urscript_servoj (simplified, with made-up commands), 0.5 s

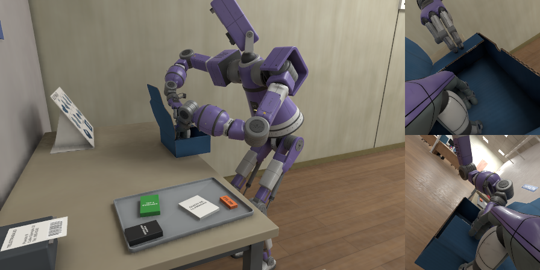R joints 3 106 -2 126 -27 28 85, 368 -208 891, 13 24 -96, 17 95 26, 55, tips 15 12 124, 24 81 125, 7 83 125, -10 40 66. L joints 75 19 -57 98 -109 77 144, 432 -64 817, 0 0 -100, 12 99 0, 29, tips 16 -26 124, 24 -70 125, 6 -70 125, -10 -40 65. Torso joints 385. Base. Camera 1020 979 1230, -53 -80 -29, -83 56 -1
right: servoj([0.0546, 1.8434, -0.0404, 2.1959, -0.4734, 0.4869, 1.4903])
right: rq_move(109)
right: set_thumb([0.015, 0.012, 0.124])
right: set_index([0.024, 0.081, 0.125])
right: set_middle([0.007, 0.083, 0.125])
right: set_ring([-0.010, 0.040, 0.066])
left: servoj([1.3093, 0.3300, -0.9893, 1.7125, -1.9094, 1.3396, 2.5122])
left: rq_move(178)
left: set_thumb([0.016, -0.026, 0.124])
left: set_index([0.024, -0.070, 0.125])
left: set_middle([0.006, -0.070, 0.125])
left: set_ring([-0.010, -0.040, 0.065])
set_torso([0.385])
set_base([0.000, 0.000, 0.0000])

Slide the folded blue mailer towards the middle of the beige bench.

right: servoj([-0.1052, 2.1916, -0.0283, 2.3369, -0.5462, 0.0723, 1.5768])
right: rq_move(106)
right: set_index([0.024, 0.083, 0.126])
right: set_middle([0.007, 0.082, 0.125])
right: set_ring([-0.010, 0.041, 0.066])
left: servoj([1.3001, 0.3313, -0.9934, 1.7015, -1.9131, 1.3324, 2.5019])
left: rq_move(165)
left: set_thumb([0.016, -0.023, 0.124])
left: set_index([0.024, -0.071, 0.125])
left: set_middle([0.006, -0.072, 0.126])
set_base([0.000, 0.000, 0.0004])
